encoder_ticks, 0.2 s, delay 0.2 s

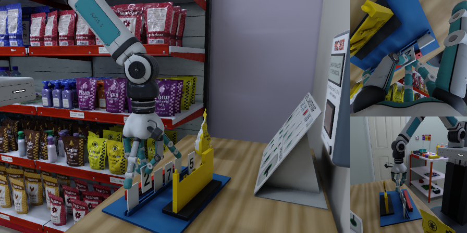R joints 0 46 94 0 40 -161, 637 0 100, 1 0 -100, -94 33 -1, 2, tips 0 -8 145, 108 -35 134, 6 7 147, -6 7 147, -107 -35 135. Torso joints 727. Base. Camera 844 -617 380, -20 96 -22, 98 21 0
2049,2568,3114,2047,2504,220,2,0,-8,145,108,-35,134,6,7,147,-6,7,147,-107,-35,135,727,0,0,2048

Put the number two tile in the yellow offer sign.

2049,2509,3119,2047,2559,220,0,0,0,141,99,-32,140,0,0,142,0,0,142,-99,-32,141,727,0,0,2048
